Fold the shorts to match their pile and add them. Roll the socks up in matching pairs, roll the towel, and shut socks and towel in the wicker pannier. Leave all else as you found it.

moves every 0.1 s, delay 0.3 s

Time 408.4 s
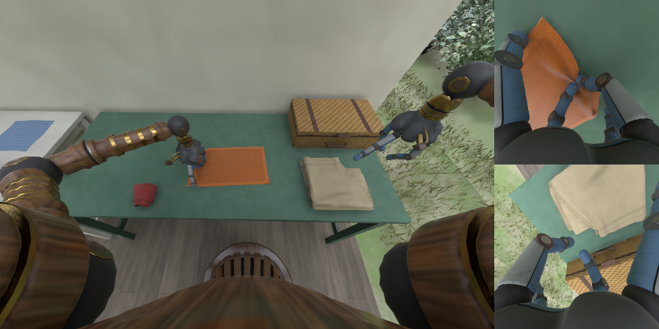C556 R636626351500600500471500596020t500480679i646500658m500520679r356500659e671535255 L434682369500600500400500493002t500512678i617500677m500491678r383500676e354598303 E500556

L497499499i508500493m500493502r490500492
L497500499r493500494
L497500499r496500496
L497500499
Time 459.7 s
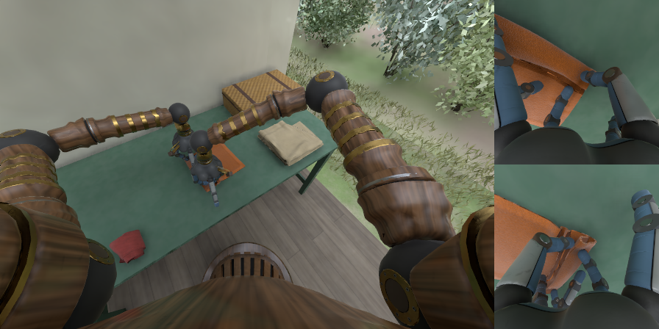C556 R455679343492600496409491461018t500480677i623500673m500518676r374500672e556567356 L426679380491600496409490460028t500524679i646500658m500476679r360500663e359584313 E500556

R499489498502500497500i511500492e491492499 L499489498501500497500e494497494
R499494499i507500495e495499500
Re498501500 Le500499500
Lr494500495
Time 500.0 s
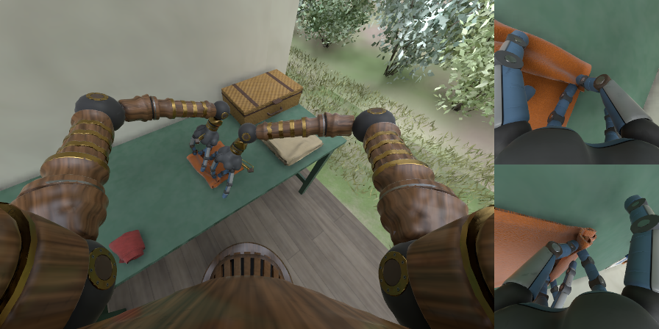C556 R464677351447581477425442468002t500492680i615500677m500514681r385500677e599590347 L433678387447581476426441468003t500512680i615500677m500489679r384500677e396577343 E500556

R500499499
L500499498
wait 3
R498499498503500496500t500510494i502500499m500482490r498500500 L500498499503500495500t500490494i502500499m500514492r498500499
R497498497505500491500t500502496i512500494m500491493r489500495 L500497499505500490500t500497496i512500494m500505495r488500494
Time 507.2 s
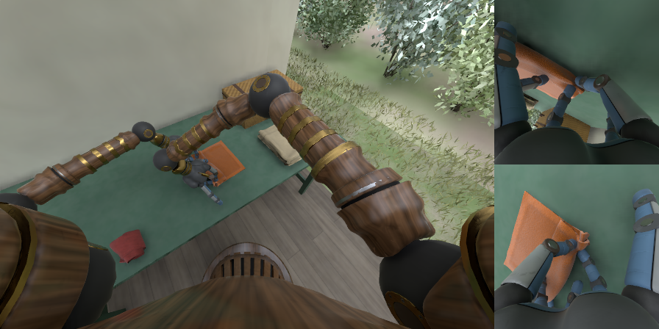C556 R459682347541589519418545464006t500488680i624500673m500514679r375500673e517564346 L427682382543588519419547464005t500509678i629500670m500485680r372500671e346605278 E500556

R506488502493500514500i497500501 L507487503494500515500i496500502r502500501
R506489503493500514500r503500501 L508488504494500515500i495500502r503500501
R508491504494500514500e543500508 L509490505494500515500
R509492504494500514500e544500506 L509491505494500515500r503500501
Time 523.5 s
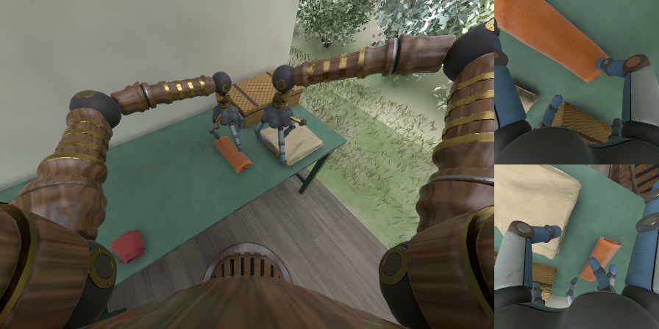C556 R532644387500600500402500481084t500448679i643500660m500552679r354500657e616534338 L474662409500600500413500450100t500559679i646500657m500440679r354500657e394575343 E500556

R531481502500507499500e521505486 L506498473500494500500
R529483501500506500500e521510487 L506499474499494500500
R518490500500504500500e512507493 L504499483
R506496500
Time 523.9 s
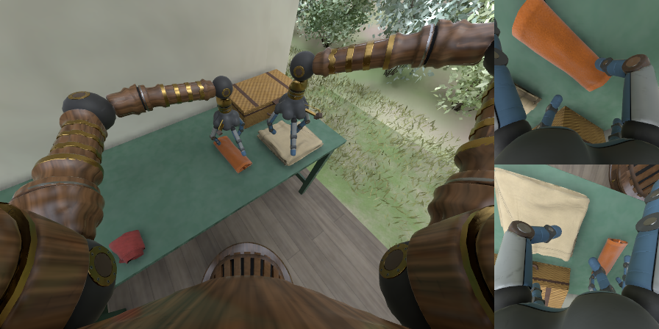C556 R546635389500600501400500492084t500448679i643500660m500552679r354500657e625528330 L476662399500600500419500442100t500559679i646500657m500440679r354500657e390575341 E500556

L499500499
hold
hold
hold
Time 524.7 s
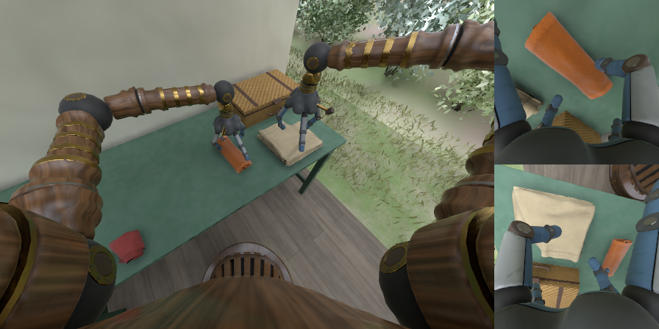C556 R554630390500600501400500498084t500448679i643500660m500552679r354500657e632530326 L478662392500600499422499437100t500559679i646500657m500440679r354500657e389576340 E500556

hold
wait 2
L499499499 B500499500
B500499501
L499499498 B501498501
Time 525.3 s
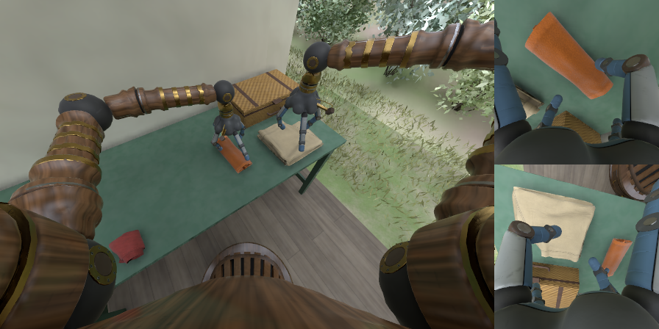C556 R554630390500600501400500498084t500448679i643500660m500552679r354500657e632530326 L478662392500600499422499437100t500559679i646500657m500440679r354500657e389576340 E500556

B501498501
B501497501
L499499499 B501497502
L498499498501501500500 B501497502
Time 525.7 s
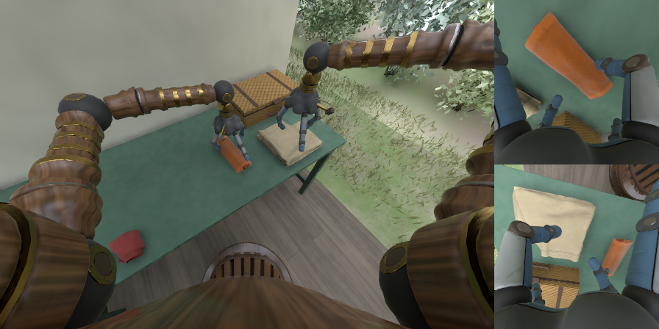C556 R554630390500600501400500498084t500448679i643500660m500552679r354500657e632530326 L478661392500600499422499437100t500559679i646500657m500440679r354500657e388576340 E500556

L498499498 B501497502
L498499497 B501496502
L498499498 B502495503
L498500498 B502495503
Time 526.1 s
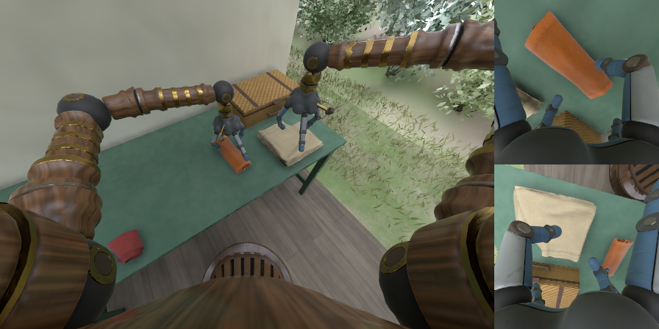C556 R554630390500600501400500498084t500448679i643500660m500552679r354500657e631530326 L477662392500600500421500438100t500559679i646500657m500440679r354500657e388576339 E500556

L498500498500501500500 B502495503
L498500498 B502494503
L497499498500501500500 B502494504
L498499497 B502494504
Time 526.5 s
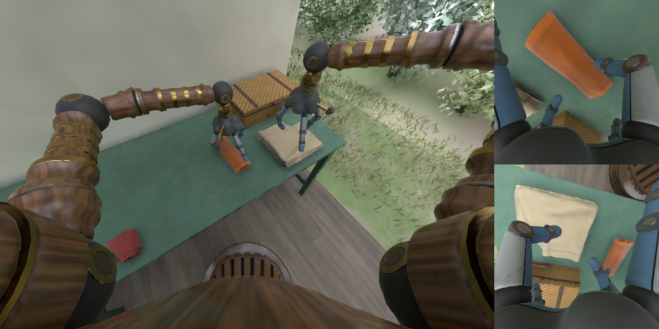C556 R554630390500600501400500498084t500448679i643500660m500552679r354500657e631530326 L476662391500600500421500438100t500559679i646500657m500440679r354500657e387576339 E500556

L498499497 B502493504
L497499497500501500500 B502492504
L497499498 B502492504
L498499497500501500500 B503492504
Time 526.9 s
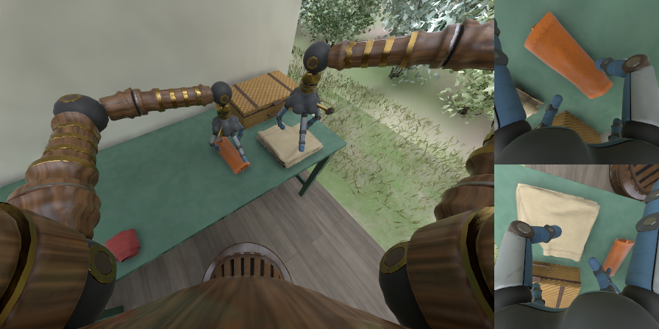C556 R554630390500600501400500498084t500448679i643500660m500552679r354500657e631530326 L476662391500600500420500439100t500559679i646500657m500440679r354500657e386576339 E500556

L497499497500501500500 B503492505
L496500497500501500500 B503492505
L496500497500501500500 B503491505
L497499497500501500500 B503491505
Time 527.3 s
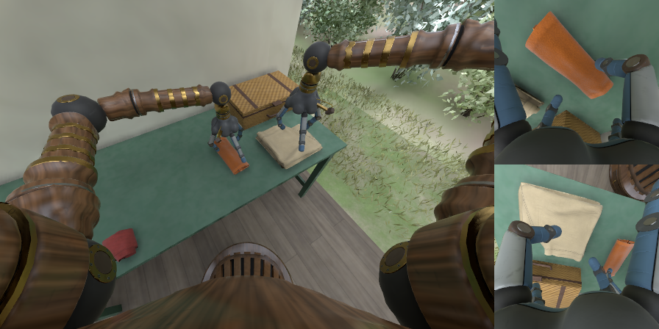C556 R554630390500600501400500498084t500448679i643500660m500552679r354500657e631530325 L475661390500600500420500441100t500559679i646500657m500440679r354500657e385576338 E500556

L497499497500501500500 B503490506
L496499497500501500500 B503490506
L496499497500501500500 B503489506
L497499497500501500500 B504489506
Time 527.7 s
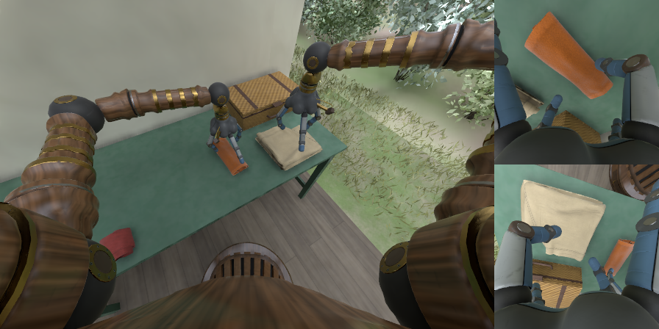C556 R554630390500600501400500498084t500448679i643500660m500552679r354500657e631530325 L473662389500600500419500442100t500559679i646500657m500440679r354500657e384576337 E500556

L497499497500502500500 B504489507
L496500497 B504489507
L495500496500501500500e498498499 B504489506
L495499496500501500500 B504488507
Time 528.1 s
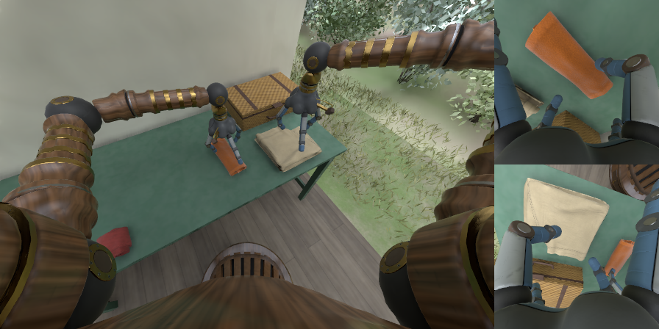C556 R554630390500600501400500498084t500448679i643500660m500552679r354500657e632530326 L472661388500600500418500443100t500559679i646500657m500440679r354500657e383576336 E500556

L495499497500501500500 B504488507
L496499497500502500500 B504487507
L496499496 B504487507
L495499496500501500500 B504487508
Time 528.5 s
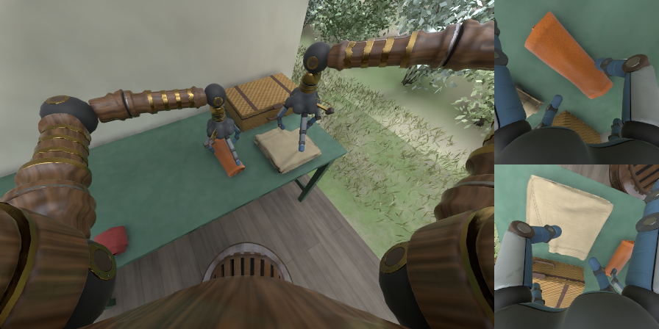C556 R554630390500600501400500498084t500448679i643500660m500552679r354500657e631530325 L470662387500600500417500445100t500559679i646500657m500440679r354500657e381575336 E500556

L495499496500501500500 B504487508
L495499497500502500500 B505487508
L495499497500502500500 B505486508
L495500497500502500500 B505486508
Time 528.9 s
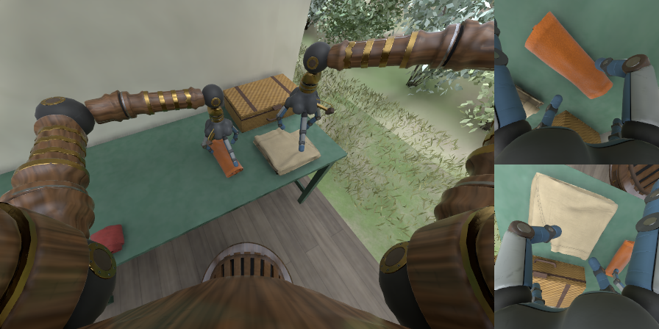C556 R554630390500600501400500498084t500448679i643500660m500552679r354500657e631530325 L468662386500600500415500447100t500559679i646500657m500440679r354500657e378575334 E500556

L495500496 B504486508
L495499496500501500500 B505485508
L494499496500502500500 B505485508
L495499497500502500500 B505485509
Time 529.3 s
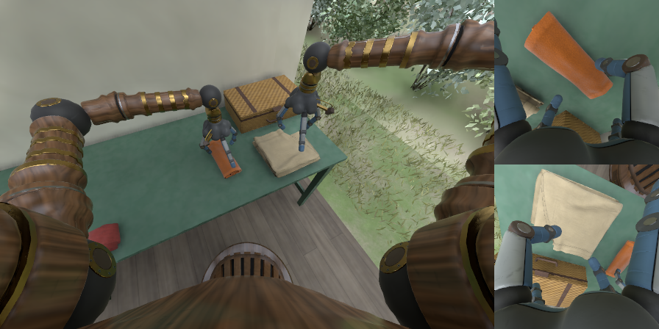C556 R554630390500600501400500498084t500448679i643500660m500552679r354500657e631530325 L466662385500600500414500449100t500559679i646500657m500440679r354500657e377575333 E500556

L495499497500502500500 B505485509
L494499496 B505485509
L494499496500502500500 B505485509
L494499496 B505484509
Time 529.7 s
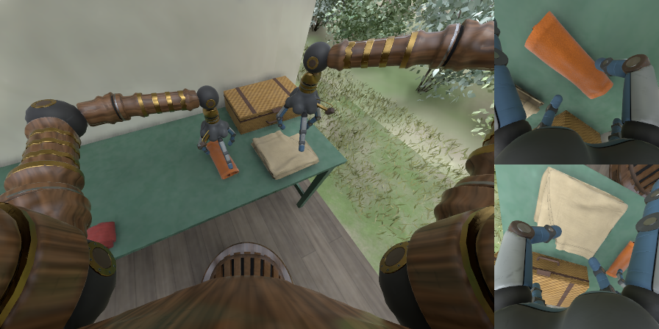C556 R554630390500600501400500498084t500448679i643500660m500552679r354500657e631530325 L464662384500600500413500451100t500559679i646500657m500440679r354500657e375575331 E500556

L494499497500502500500 B505484509
L495500497 B505484509
L495499496500502500500e498496499 B506484509
L494499496500502500500e498496499 B506484509
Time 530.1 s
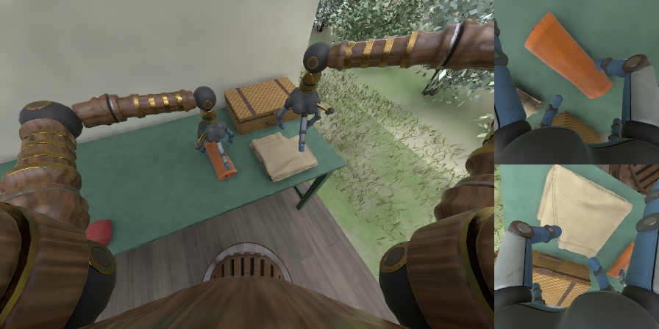C556 R554630390500600501400500498084t500448679i643500660m500552679r354500657e631530325 L461662382500600500411500454100t500559679i646500657m500440679r354500657e373575330 E500556

L494499497500502500500 B505484510
L494500497500502500500 B505483510
L493499496 B506483509
L494499496500502500500 B506484509
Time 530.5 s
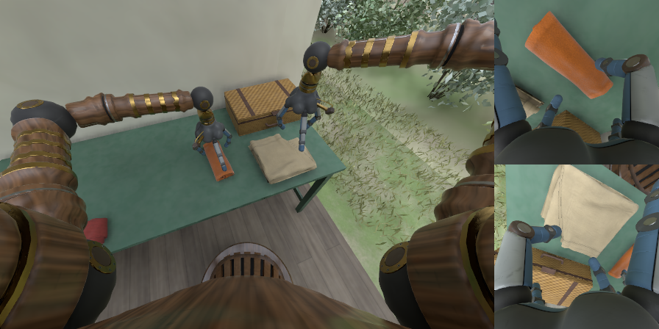C556 R554630390500600501400500498084t500448679i643500660m500552679r354500657e631530325 L459661381500600500410500456100t500559679i646500657m500440679r354500657e370573328 E500556

L494500497 B505484510
L494500497500502500500 B505483510
L494499496500502500500 B506483510
L494499497500502500500 B506483510
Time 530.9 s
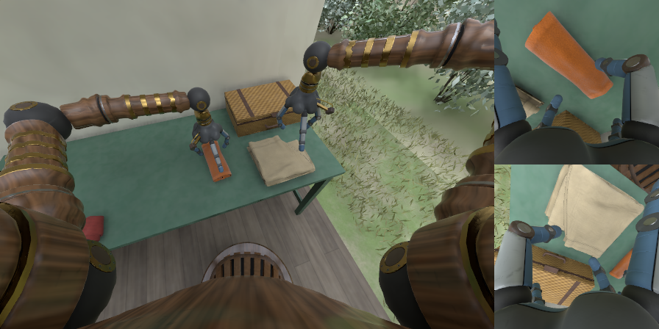C556 R554630390500600501400500498084t500448679i643500660m500552679r354500657e632530326 L456661380500600500409500459100t500559679i646500657m500440679r354500657e369573326 E500556

L493499498500502500500 B506483510
R500500499 L494499497 B506483509
L494499496500502500500 B506483509
L494500497 B505483510
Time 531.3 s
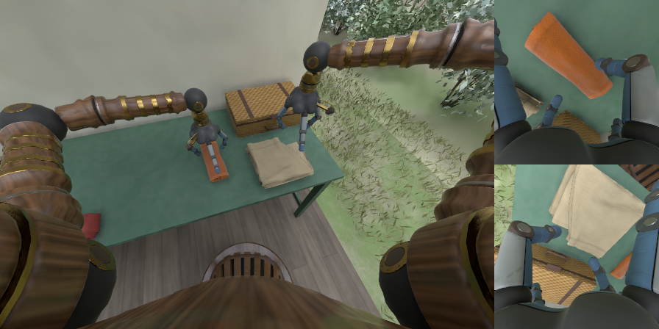C556 R554630390500600501400500498084t500448679i643500660m500552679r354500657e631530325 L453661379500600500408500462100t500559679i646500657m500440679r354500657e366573325 E500556

L494499497500502501500 B505483510
L494499497500502500500 B506483510
L494499497500502500500 B506483510
L493500497500502500500 B506483510
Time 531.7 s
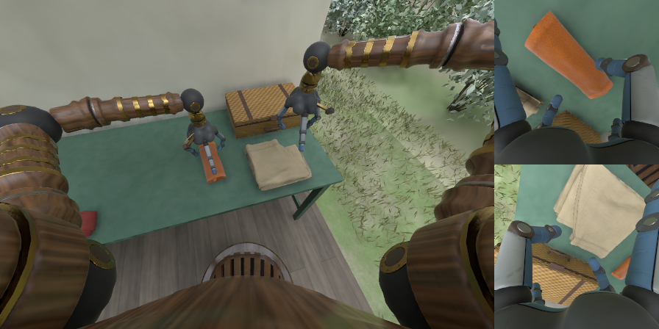C556 R554630390500600501400500498084t500448679i643500660m500552679r354500657e631530325 L451661378500600500407500464100t500559679i646500657m500440679r354500657e364573323 E500556

L493499497500502500500 B505483509
L494499497500502500500 B505483509
L494499497 B506484510
L494499497500502500500 B506484510
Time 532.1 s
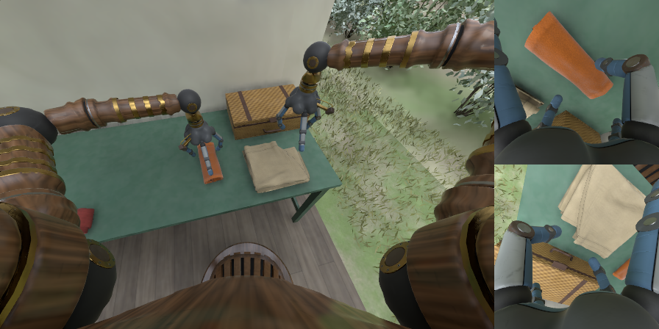C556 R554630390500600501400500498084t500448679i643500660m500552679r354500657e631530325 L448661377500600500405500467100t500559679i646500657m500440679r354500657e362572321 E500556

L493500498500502500500e498498498 B505483510
L494500498500502500500e499497499 B505483509
L494498497 B506484509
L494499497500502500500 B506484509
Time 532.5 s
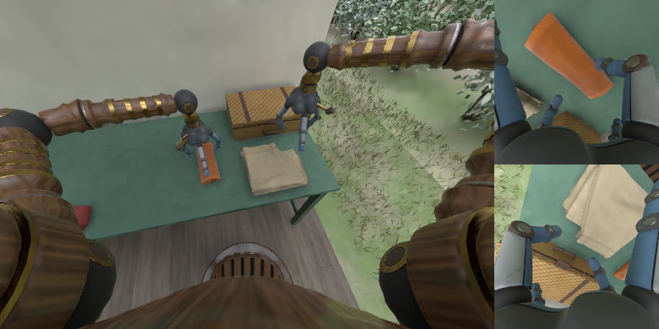C556 R554630390500600501400500498084t500448679i643500660m500552679r354500657e631530325 L445661376500600499405500470100t500559679i646500657m500440679r354500657e360572319 E500556

L494499498 B505484510
L494499498500502500500 B505484510
L494499498 B505484509
L494499498501502500500 B506484509
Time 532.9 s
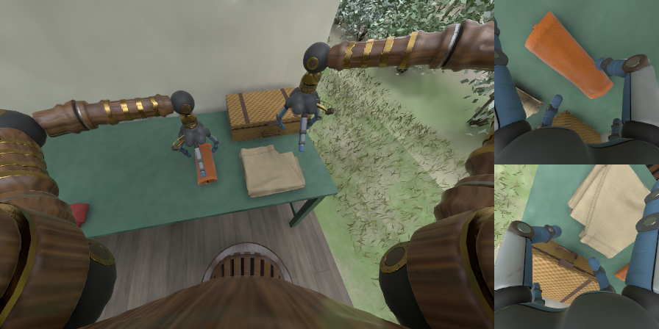C556 R554630390500600501400500498084t500448679i643500660m500552679r354500657e631530325 L443662376500600499404500473100t500559679i646500657m500440679r354500657e358571317 E500556

L494499498500502501500 B505484509
L494500498500502501500 B505485509
L495500498500502500500 B505485509
L494499497 B505485509
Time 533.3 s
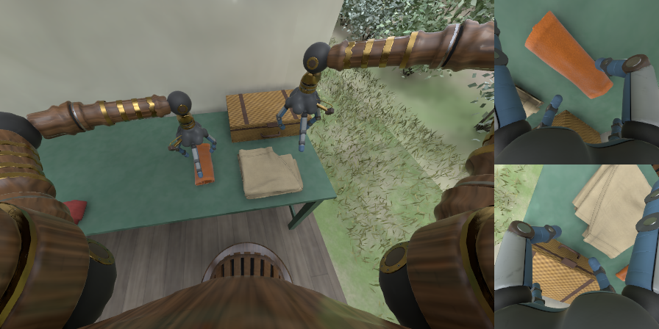C556 R554630390500600501400500498084t500448679i643500660m500552679r354500657e631530325 L440662375500600500403500475100t500559679i646500657m500440679r354500657e357571315 E500556

L494499498500501500500 B505485508
L495499498500502500500 B505485508
L495499498500502500500 B505486508
L494499498 B505486509
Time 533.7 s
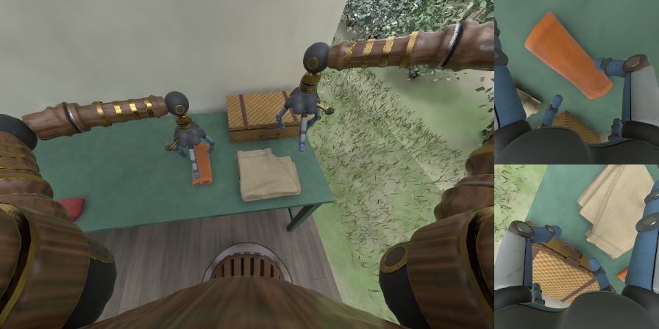C556 R554630390500600501400500498084t500448679i643500660m500552679r354500657e631530325 L437662375500600500403500478100t500559679i646500657m500440679r354500657e355571313 E500556

L494499498500502500500 B505486508
L495499499 B504486508
L496499499500501500500 B504487508
L495499498500501500500 B504487508
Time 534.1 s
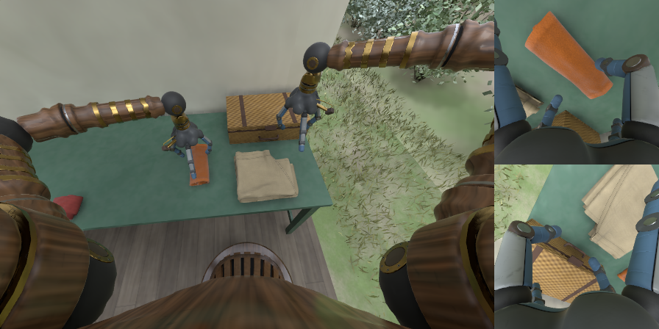C556 R554630390500600501400500498084t500448679i643500660m500552679r354500657e631530325 L435662374500600500402500480100t500559679i646500657m500440679r354500657e354571312 E500556

L494500498500502500500 B505487507
L495500498 B505487507
L496499499501501500500e500497500 B504487507
L496499499501501500500 B504488507
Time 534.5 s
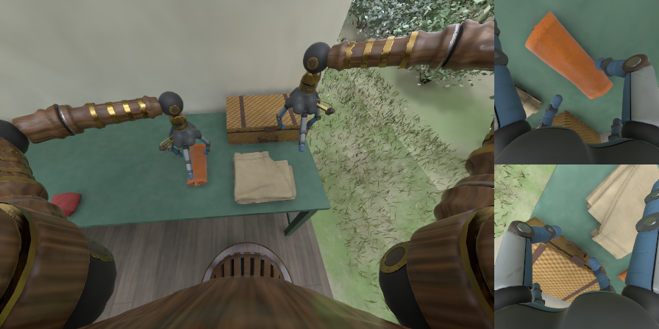C556 R554630390500600501400500498084t500448679i643500660m500552679r354500657e631530326 L433662374500600499402500483100t500559679i646500657m500440679r354500657e353571310 E500556

L496498498500502500500 B504488507
L496499498 B504488507
L496500499500501500500 B503489507
L496500499500501500500 B503489506
